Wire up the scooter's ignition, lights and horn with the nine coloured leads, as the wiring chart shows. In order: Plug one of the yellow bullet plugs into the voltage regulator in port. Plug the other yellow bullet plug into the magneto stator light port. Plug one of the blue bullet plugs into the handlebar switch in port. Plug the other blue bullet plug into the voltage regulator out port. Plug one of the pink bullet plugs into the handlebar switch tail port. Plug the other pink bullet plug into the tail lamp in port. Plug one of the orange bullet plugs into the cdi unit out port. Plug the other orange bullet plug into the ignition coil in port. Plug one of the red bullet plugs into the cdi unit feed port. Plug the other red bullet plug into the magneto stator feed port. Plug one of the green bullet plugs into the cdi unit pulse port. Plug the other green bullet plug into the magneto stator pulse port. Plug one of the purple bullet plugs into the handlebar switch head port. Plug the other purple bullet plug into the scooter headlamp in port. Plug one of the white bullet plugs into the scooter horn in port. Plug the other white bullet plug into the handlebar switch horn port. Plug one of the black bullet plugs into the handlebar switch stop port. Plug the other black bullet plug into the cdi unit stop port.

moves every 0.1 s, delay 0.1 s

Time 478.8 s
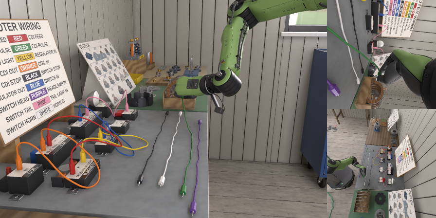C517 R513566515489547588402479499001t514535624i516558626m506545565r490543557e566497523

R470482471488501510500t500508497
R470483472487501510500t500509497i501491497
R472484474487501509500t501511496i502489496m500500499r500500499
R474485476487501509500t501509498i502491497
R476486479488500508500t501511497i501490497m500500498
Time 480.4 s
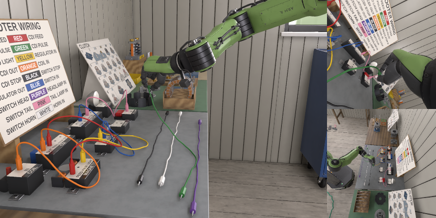C517 R487552490475575562412456517001t513535624i517558626m506545565r490543557e562506515

B524500489
R499500497500500500500 B539499477
R497502497 B549498467
B551497467
B546497470
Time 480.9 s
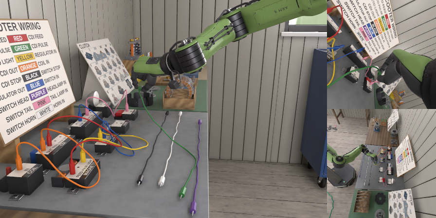C517 R478552483476575562412456519001t513535624i517558626m506545565r490543557e554506507

B535497476
B520498485
R502498501
R503498501
hold
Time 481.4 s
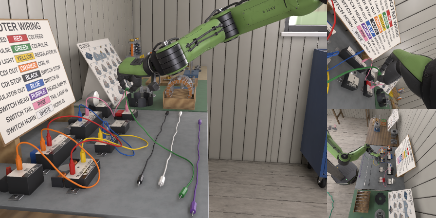C517 R471553484481575564414456525001t513535624i517558626m506545565r490543557e549506502

Rt502507498i500493498r500500501
hold
hold
hold
hold
